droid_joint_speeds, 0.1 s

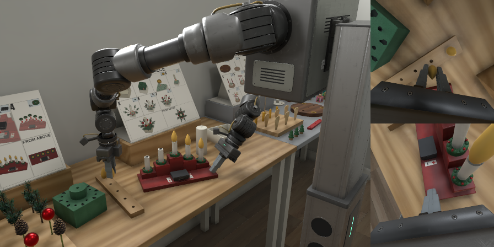R joints 53 12 -125 103 3 -48 74, 326 55 812, 29 55 -78, 88 -48 0, 0. L joints 73 34 -112 64 -55 0 -24, 563 367 844, 1 0 -100, 53 -84 0, 21. Torso joints 882. Base. Camera -339 942 1432, 63 -69 -36, -74 -67 -2

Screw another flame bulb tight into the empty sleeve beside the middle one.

[0.01, 0.01, 0.01, 0.03, -0.01, -0.02, 0.01, 1.00, 0.05, 0.11, 0.46, 0.75, -0.53, -0.44, 2.17, 1.00, -0.008, 0.000, 0.000, 0.00]
